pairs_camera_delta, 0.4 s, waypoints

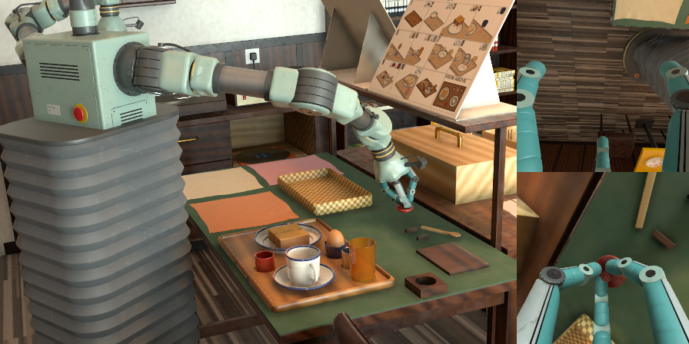R 385 75 1843, 44 79 43, -80 56 -21, 10, tips 0 -11 144, 13 5 145, -13 5 145. L -450 -342 2230, 6 95 30, 78 14 -60, 142, tips 0 82 147, 71 -41 147, -71 -41 147. Base. Camera 702, -6 -95 -30

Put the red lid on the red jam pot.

R: position x=-129 y=-12 z=-82 rotation rx=-2.7 ry=-14.7 rz=-3.3 grip=-10 thumb thumb_x=+0 thumb_y=+0 thumb_z=+0 index index_x=-6 index_y=-1 index_z=-2 middle middle_x=+6 middle_y=-1 middle_z=-2 | L: position x=+0 y=+0 z=+0 | base forward=+0 left=+0 turn_left=+0.0
